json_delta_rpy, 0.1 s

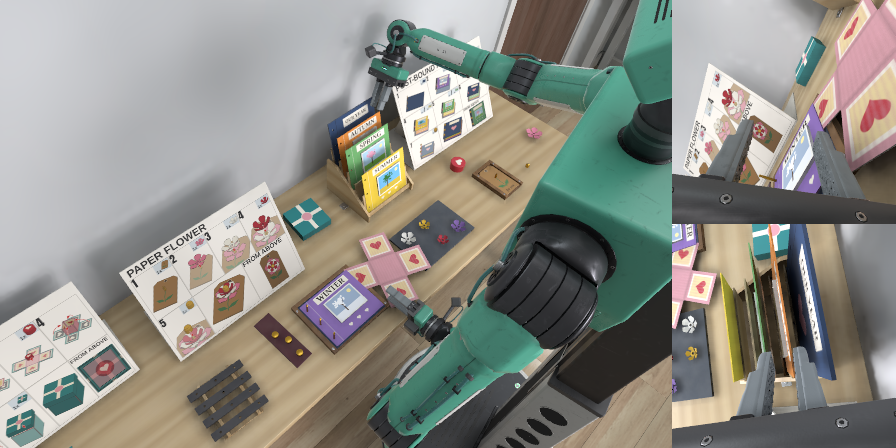R 697 -350 1071, -3 51 -86, 97 -19 -14, 18. L 354 63 877, 99 -13 -3, -6 -22 -97, 54. Base. Camera 112 671 2068, 34 -48 -81, -80 -60 1

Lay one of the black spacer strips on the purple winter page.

{"left": {"position": {"x": 5.8, "y": 12.0, "z": 8.5}, "rotation": {"roll": -2.6, "pitch": -0.6, "yaw": 2.7}}}
